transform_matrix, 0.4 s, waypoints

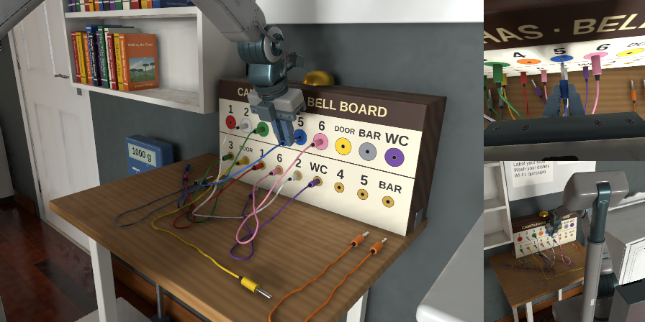R 743 48 168, 42 8 -90, 18 -98 -1, 12. Camera 160 -542 394, 58 75 -32, 79 -61 1
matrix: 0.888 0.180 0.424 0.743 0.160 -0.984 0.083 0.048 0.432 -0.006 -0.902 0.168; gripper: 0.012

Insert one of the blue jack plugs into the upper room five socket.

matrix: 0.887 0.180 0.425 0.765 0.160 -0.984 0.083 0.052 0.433 -0.006 -0.901 0.168; gripper: 0.000
